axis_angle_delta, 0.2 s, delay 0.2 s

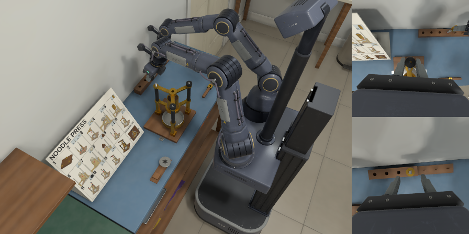R 678 -186 946, 34 0 -94, 0 -100 0, 56. L 542 76 1081, 34 -4 -94, -11 -99 0, 28. Base. Camera -28 857 2077, 29 -51 -81, -87 -48 -1

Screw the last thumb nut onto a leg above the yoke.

right position: 0.0 0.0 0.0
left position: -2.6 0.4 0.4; rotation: -0.01 0.00 1.00 6.2; gripper: 0.0
